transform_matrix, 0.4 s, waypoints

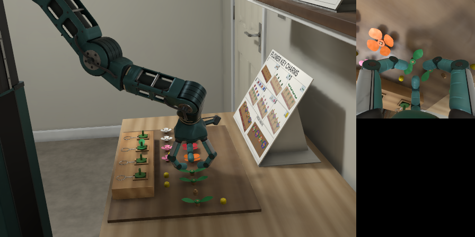R 499 -5 42, 0 0 -100, 26 -97 0, 35, tips 0 -26 136, 22 13 136, -22 13 136. Base. Camera 707 -1031 592, -21 91 -36, 98 21 -5
matrix: 0.966 0.258 -0.002 0.499 0.258 -0.966 0.002 -0.005 -0.002 -0.002 -1.000 0.042; gripper: 0.035; thumb: 0.000 -0.026 0.136; index: 0.022 0.013 0.136; middle: -0.022 0.013 0.136
base: 0.000 0.000 0.000

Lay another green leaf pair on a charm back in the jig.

matrix: 0.966 0.257 -0.003 0.499 0.257 -0.966 0.002 -0.005 -0.002 -0.003 -1.000 0.011
